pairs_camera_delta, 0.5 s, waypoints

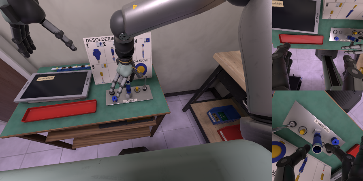R -46 -44 568, 0 59 81, -62 64 -46, 35, tips 0 -27 144, 23 101 130, 0 25 146, -23 101 130. L -305 -152 367, 0 59 81, 99 -9 7, 126, tips 0 76 145, 23 -74 147, 0 -74 147, -23 -74 147. Camera 580, 0 -59 -81

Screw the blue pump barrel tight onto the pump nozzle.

R: position x=+0 y=-5 z=-7 rotation rx=-0.1 ry=-37.3 rz=-51.9 grip=+1 thumb thumb_x=+0 thumb_y=-1 thumb_z=+0 index index_x=+0 index_y=+1 index_z=-1 middle middle_x=+0 middle_y=+0 middle_z=+0 ring ring_x=+0 ring_y=+1 ring_z=-1 | L: position x=+0 y=+0 z=+0 rotation rx=+0.1 ry=-0.1 rz=+0.0
